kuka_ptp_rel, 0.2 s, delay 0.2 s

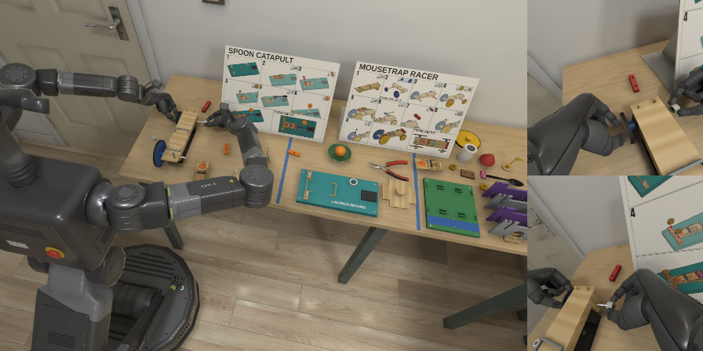R joints 77 62 -88 84 141 -29 5, 574 -238 44, -6 84 -53, 99 0 -10, 3, tips 15 34 125, 15 60 126, 7 44 67, -10 41 59, -21 41 53. L joints 102 10 -109 78 77 -42 90, 575 -101 42, -18 -47 -87, -98 0 21, 5, tips 15 -32 125, 16 -61 126, 6 -43 74, -10 -40 66, -22 -39 59. Torso joints 216. Base. Camera -276 -606 1023, 55 9 -83, 19 -98 2

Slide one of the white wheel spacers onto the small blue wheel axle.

R: PTP_REL {A1 0.09, A2 0.01, A3 -0.13, A4 0.25, A5 -0.20, A6 0.21, A7 0.27}
R: GRIP(0.0)
L: GRIP(5.3)
